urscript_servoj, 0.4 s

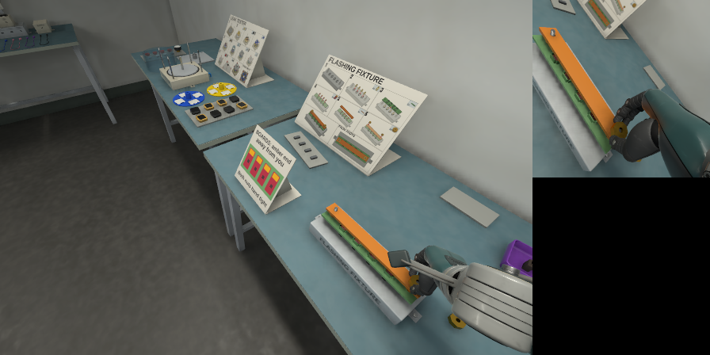R joints 89 64 -107 138 38 -74 89, 430 -158 104, 0 1 -100, 100 -7 0, 20, tips 16 30 124, 24 63 125, 6 66 126, -10 43 56, -22 42 51. Torso joints 676. Base. Camera 126 34 600, 63 31 -71, 44 -90 0
servoj([1.5601, 1.1215, -1.8744, 2.4125, 0.6640, -1.2926, 1.5560])
rq_move(203)
set_thumb([0.016, 0.030, 0.124])
set_index([0.024, 0.063, 0.125])
set_middle([0.006, 0.066, 0.126])
set_ring([-0.010, 0.043, 0.056])
set_little([-0.022, 0.042, 0.051])
set_torso([0.676])
set_base([0.000, 0.000, 0.0000])

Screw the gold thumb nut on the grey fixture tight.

servoj([1.5638, 1.1212, -1.8725, 2.4100, 0.6680, -1.3052, 1.5582])
rq_move(187)
set_thumb([0.016, 0.027, 0.124])
set_index([0.023, 0.066, 0.125])
set_middle([0.006, 0.070, 0.126])
set_little([-0.021, 0.042, 0.051])
set_base([0.000, 0.000, -0.0009])
